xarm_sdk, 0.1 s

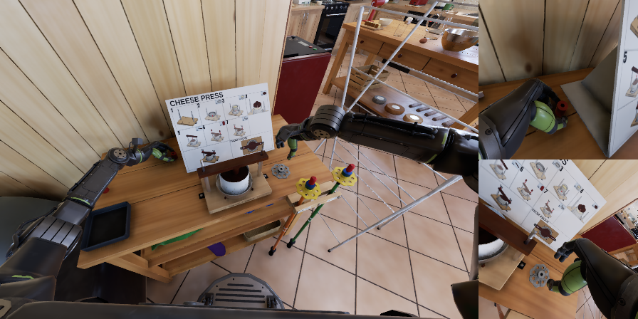R 541 -149 152, 0 -2 -100, 93 37 0, 47, tips 15 16 124, 24 78 125, 7 78 126, -10 40 66, -21 39 60. L 621 327 22, 17 -69 -70, -97 -22 -2, 16, tips 15 -24 124, 15 -68 125, 6 -43 74, -10 -40 66, -22 -39 60. Base. Head 2 49. Camera 102 3 601, 66 2 -75, 3 -100 0
right.set_servo_cartesian([541.1, -148.9, 152.4, -179.7, 1.3, 111.9])
right.set_gripper_position(415)
right.move_thumb(15.4, 15.8, 124.4)
right.move_index(23.9, 77.7, 125.1)
right.move_middle(6.8, 77.7, 125.5)
right.move_ring(-9.7, 40.3, 66.1)
right.move_little(-21.3, 38.6, 60.0)
left.set_servo_cartesian([621.4, 326.6, 21.5, -178.7, -45.6, -77.9])
left.set_gripper_position(145)
left.move_thumb(15.0, -24.2, 124.1)
left.move_index(15.5, -68.0, 125.2)
left.move_middle(6.1, -43.2, 74.2)
left.move_ring(-9.9, -40.2, 65.8)
left.move_little(-21.7, -38.7, 60.0)
base.move(0.0, 0.0, 0.0)
head.move(1.9, 48.8)

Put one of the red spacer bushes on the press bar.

right.set_servo_cartesian([541.1, -149.0, 152.3, -179.7, 1.3, 111.9])
right.set_gripper_position(418)
right.move_thumb(15.4, 15.8, 124.5)
right.move_index(24.0, 78.0, 125.4)
right.move_middle(6.8, 77.6, 125.6)
right.move_ring(-9.7, 40.4, 66.2)
right.move_little(-21.1, 38.6, 60.0)
left.set_servo_cartesian([621.5, 326.2, 20.0, -178.7, -45.6, -77.9])
left.set_gripper_position(105)
left.move_thumb(15.0, -27.1, 124.1)
left.move_index(15.5, -64.0, 125.1)
left.move_middle(6.0, -43.2, 74.0)
left.move_ring(-9.9, -40.2, 65.6)
left.move_little(-21.3, -38.7, 59.6)
base.move(0.0, -0.2, 0.0)
head.move(1.8, 48.8)
